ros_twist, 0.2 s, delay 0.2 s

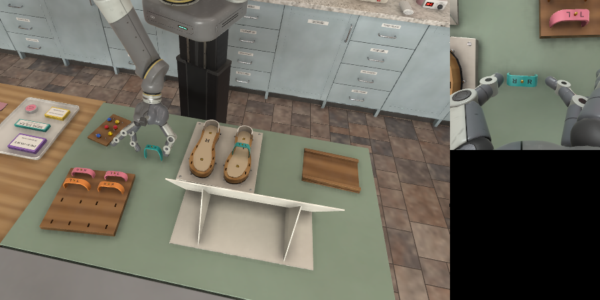R 421 121 49, 34 12 -93, 36 -93 1, 80, tips 0 -53 176, 30 125 157, 0 50 178, -30 124 157. Base. Camera 919 665 847, -59 -30 -75, -51 86 6

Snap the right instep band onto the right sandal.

twist: {linear: {x: 0.008, y: 0.011, z: 0.009}, angular: {x: -0.22, y: 0.68, z: -0.02}}
gripper: {position: 0.080}
thumb: {thumb_x: 0.000, thumb_y: 0.000, thumb_z: 0.000}
index: {index_x: 0.000, index_y: 0.000, index_z: 0.000}
middle: {middle_x: 0.000, middle_y: 0.000, middle_z: 0.000}
ring: {ring_x: 0.000, ring_y: 0.000, ring_z: 0.000}
cmd_vel: {linear: {x: 0.000, y: 0.000}, angular: {z: 0.00}}
